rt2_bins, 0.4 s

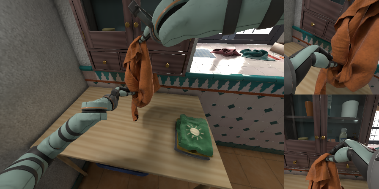R 563 92 1301, 44 66 -61, 90 -29 33, 0, tips 14 34 106, 18 44 106, 4 39 106. L 510 133 1085, 55 -74 -38, -80 -59 -2, 0, tips 14 -34 106, 18 -45 106, 4 -38 106. Base. Head 10 33. Camera 142 16 1389, 76 14 -64, 17 -98 -2

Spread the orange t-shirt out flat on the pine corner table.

0 123 122 126 126 129 138 255 128 128 128 128 128 128 128 128 128 131 159 148 142 130 109 255 128 128 128 128 128 128 128 128 128 128 128 128 128 128
